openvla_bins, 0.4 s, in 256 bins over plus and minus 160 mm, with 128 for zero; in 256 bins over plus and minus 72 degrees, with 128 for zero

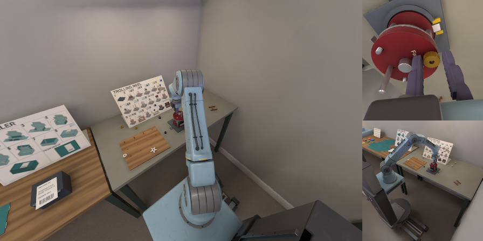R -32 -69 924, 0 72 70, -51 -60 62, 25. Base. Camera 1512, 0 -72 -70

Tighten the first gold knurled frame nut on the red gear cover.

131 124 132 128 80 82 88 128 128 128
